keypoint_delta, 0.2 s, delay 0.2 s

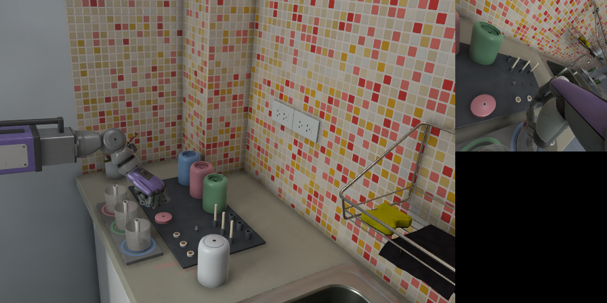R -184 646 1045, 1 100 0, 96 0 -27, 0, tips 18 37 104, 20 55 103, 7 32 73, -8 29 66, -17 31 59. Base. Camera 746, 2 40 92, 100 -5 0

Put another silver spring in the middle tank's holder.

R420476529500500502498500496t500503498i501496498m500500501r500500498l501500502 B500500500
